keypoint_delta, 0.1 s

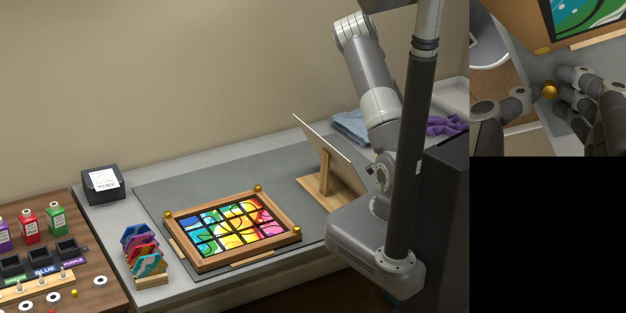R 486 1330 1869, 0 100 0, -10 0 100, 20, tips 0 -21 175, 30 18 176, 0 23 178, -30 18 177. Base. Camera 1363, 0 52 85, 100 1 0

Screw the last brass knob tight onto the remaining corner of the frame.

R499488499499500515501500486t500506498i500499500m500493498r500499499 B500500500
